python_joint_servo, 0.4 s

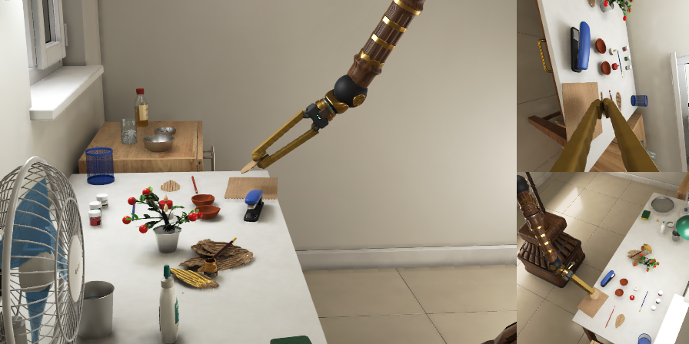R joints 35 34 114 -63 -32 129, 902 -426 101, 80 2 -60, 60 -4 80, 2. Camera 1063 1438 598, -8 -96 -28, -100 8 0
arm.servo_j([0.603, 0.599, 1.995, -1.103, -0.556, 2.245])
arm.gripper.move(0.002)

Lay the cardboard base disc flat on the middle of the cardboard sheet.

arm.servo_j([0.617, 0.653, 1.946, -1.160, -0.495, 2.248])
arm.gripper.move(0.000)
